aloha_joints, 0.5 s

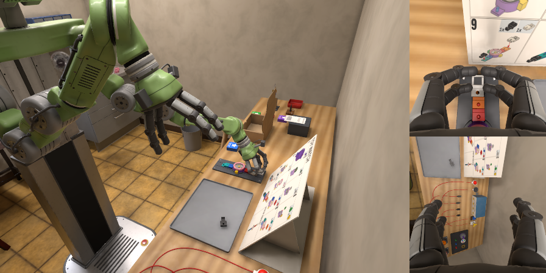R joints -9 56 62 18 127 142 129, 694 -92 486, 41 11 -90, 90 8 42, 126, tips 18 -74 147, 18 74 147, -18 74 147, -18 -74 147. L joints 20 37 27 15 31 -53 75, 762 392 39, 60 0 -80, 0 -100 0, 4, tips 18 12 128, 18 -8 127, -18 -17 131, -18 17 131. Torso joints 721. Base. Camera 933 -438 748, -41 74 -53, 89 46 -5
[0.352, 0.649, 0.480, 0.260, 0.542, -0.925, 1.315, 0.03, 0.018, 0.012, 0.128, 0.018, -0.008, 0.127, -0.018, -0.017, 0.131, -0.018, 0.017, 0.131, -0.149, 0.976, 1.075, 0.316, 2.219, 2.487, 2.244, 1.00, 0.018, -0.074, 0.147, 0.018, 0.074, 0.147, -0.018, 0.074, 0.147, -0.018, -0.074, 0.147, 0.721, 0.000, 0.000, 0.000]

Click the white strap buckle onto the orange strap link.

[0.348, 0.634, 0.493, 0.264, 0.539, -0.926, 1.321, 0.03, 0.018, 0.012, 0.128, 0.018, -0.008, 0.127, -0.018, -0.007, 0.126, -0.018, 0.008, 0.126, -0.149, 0.976, 1.075, 0.316, 2.219, 2.487, 2.244, 1.00, 0.018, -0.074, 0.147, 0.018, 0.074, 0.147, -0.018, 0.074, 0.147, -0.018, -0.074, 0.147, 0.721, 0.000, 0.000, 0.000]
